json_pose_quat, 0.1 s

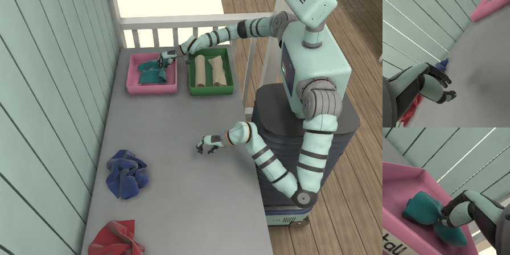R 626 -358 60, 41 0 -91, 91 0 41, 1, tips 13 29 105, 18 43 106, 4 43 105. L 428 212 83, 26 0 -96, -95 17 -26, 18, tips 13 -24 104, 18 -55 106, 3 -55 106. Base. Camera 483 920 1067, 0 -65 -76, -100 2 -2
{"right": {"position": [0.626, -0.358, 0.060], "rotation": [0.151, 0.691, 0.691, 0.149], "gripper": 0.001, "thumb": [0.013, 0.029, 0.105], "index": [0.018, 0.043, 0.106], "middle": [0.004, 0.043, 0.105]}, "left": {"position": [0.428, 0.212, 0.083], "rotation": [0.102, -0.639, 0.758, -0.085], "gripper": 0.018, "thumb": [0.013, -0.024, 0.104], "index": [0.018, -0.055, 0.106], "middle": [0.003, -0.055, 0.106]}, "base": [0.000, 0.000, 0.000]}

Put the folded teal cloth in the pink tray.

{"right": {"position": [0.622, -0.358, 0.048], "rotation": [0.141, 0.693, 0.693, 0.140], "gripper": 0.000, "thumb": [0.013, 0.031, 0.104], "index": [0.017, 0.041, 0.105], "middle": [0.004, 0.042, 0.105]}, "left": {"thumb": [0.013, -0.024, 0.105], "index": [0.018, -0.056, 0.105], "middle": [0.003, -0.055, 0.105]}}
